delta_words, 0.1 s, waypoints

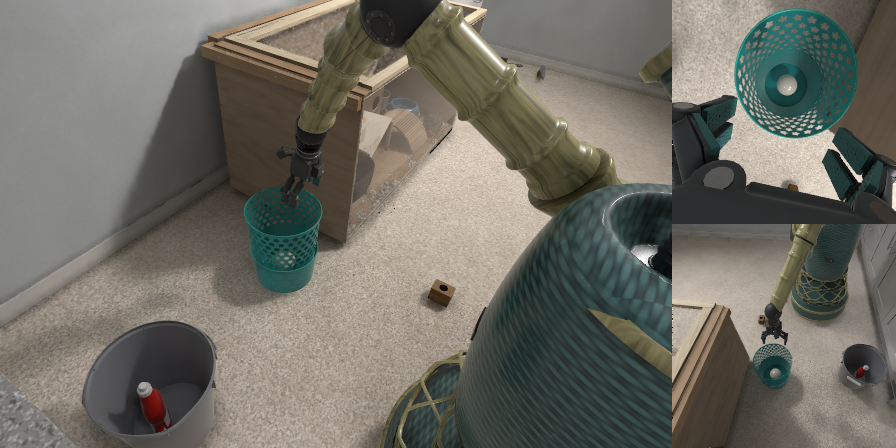R -52 745 948, -11 99 9, 48 -2 88, 112. Camera 1161, 5 67 74, 100 -7 0

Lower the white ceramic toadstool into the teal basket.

R right 10 up 8 near 6 tipaway 1 tipleft 1
